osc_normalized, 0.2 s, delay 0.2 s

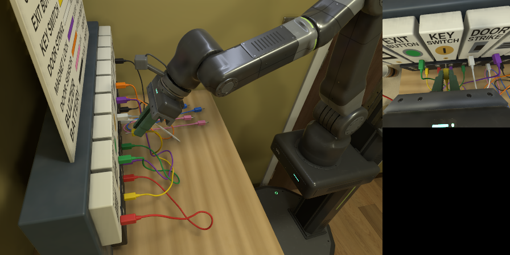R 701 23 208, 58 -4 -81, -7 -100 0, 13. Camera 746 486 643, -26 -69 -68, -96 29 7

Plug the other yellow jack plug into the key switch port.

[0.000, 0.000, 0.000, 0.000, 0.000, 0.000, 1.00]
